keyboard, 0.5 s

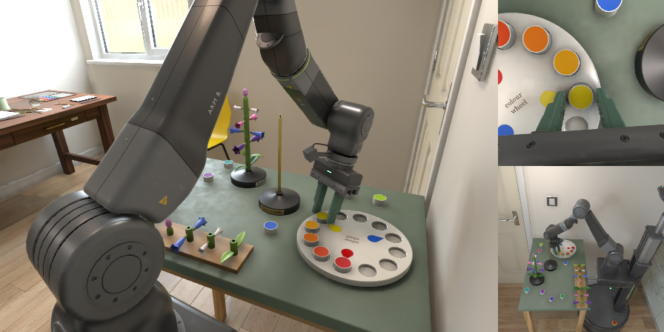R 163 423 615, -23 96 -13, -49 0 87, 39. Base. Camera 1258, -1 43 90, 100 3 0

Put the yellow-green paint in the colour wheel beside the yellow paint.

> d4 r14 w2 l1 z5
